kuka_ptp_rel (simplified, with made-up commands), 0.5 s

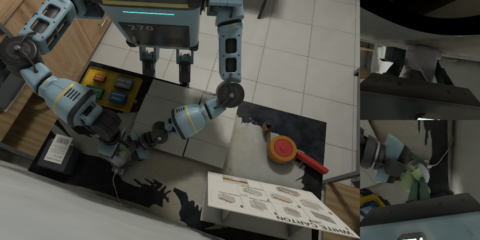R joints 117 20 -111 87 85 -73 -9, 553 -105 885, 15 -10 -98, 97 -20 17, 4. L joints 76 14 -90 75 16 -10 -137, 554 -115 787, 47 -78 -41, 86 51 1, 70. Torso joints 440. Base. Camera 760 174 1727, -39 -6 -92, -10 100 -2

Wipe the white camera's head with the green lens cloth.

R: PTP_REL {A1 1.00, A2 0.58, A3 -1.42, A4 3.73, A5 -0.36, A6 0.75, A7 3.13}
R: GRIP(0.0)
L: PTP_REL {A1 0.07, A2 0.07, A3 0.03, A4 0.16, A5 0.01, A6 -0.09, A7 0.00}
L: GRIP(60.0)
